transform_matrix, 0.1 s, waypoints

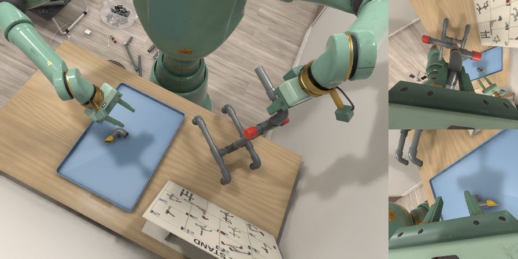R 463 -188 150, 3 59 -81, 78 -52 -35, 50. L 523 213 410, -4 -14 -99, 48 -87 10, 24. Base. Camera 802 -47 921, -37 11 -92, -3 99 12
right matrix: 0.628 0.778 0.027 0.463 0.620 -0.522 0.586 -0.188 0.470 -0.351 -0.810 0.150; gripper: 0.050
left matrix: 0.876 0.480 -0.043 0.523 0.471 -0.872 -0.135 0.213 -0.103 0.098 -0.990 0.410; gripper: 0.024
base: 0.000 0.000 0.000

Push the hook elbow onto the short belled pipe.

right matrix: 0.528 0.828 0.190 0.466 0.687 -0.548 0.477 -0.218 0.499 -0.121 -0.858 0.099
left matrix: 0.876 0.480 -0.043 0.523 0.471 -0.871 -0.138 0.212 -0.104 0.101 -0.989 0.412; gripper: 0.001
base: 0.000 0.000 0.001
